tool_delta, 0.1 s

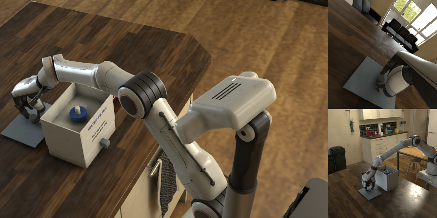R -470 1241 1184, 0 100 0, -90 0 44, 16, tips 21 40 176, 22 93 178, 9 62 105, -14 57 94, -30 56 85. Base. Camera 1279, 0 71 70, 100 0 0

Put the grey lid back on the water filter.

R500500500500500500494t500503500i500495500m500500501r500500501l500500501 B500500500
